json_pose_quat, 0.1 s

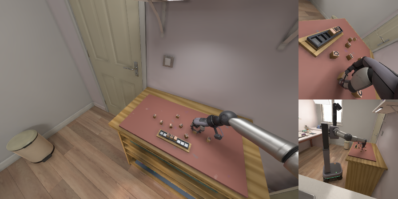R 498 -280 891, 0 0 -100, 63 77 0, 8, tips 13 24 104, 13 53 105, 6 37 59, -8 34 52. Base. Head 0 40. Camera 136 -3 1442, 76 0 -64, 0 -100 0
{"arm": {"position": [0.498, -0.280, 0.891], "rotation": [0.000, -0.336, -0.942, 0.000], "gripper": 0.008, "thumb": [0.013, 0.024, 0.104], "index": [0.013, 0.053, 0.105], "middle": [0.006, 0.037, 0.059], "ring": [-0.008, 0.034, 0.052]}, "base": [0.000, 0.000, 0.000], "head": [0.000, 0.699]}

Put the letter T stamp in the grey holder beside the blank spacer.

{"arm": {"position": [0.499, -0.280, 0.899], "gripper": 0.000, "thumb": [0.014, 0.030, 0.103], "index": [0.014, 0.047, 0.104], "middle": [0.006, 0.037, 0.056], "ring": [-0.008, 0.034, 0.050]}, "head": [0.001, 0.700]}
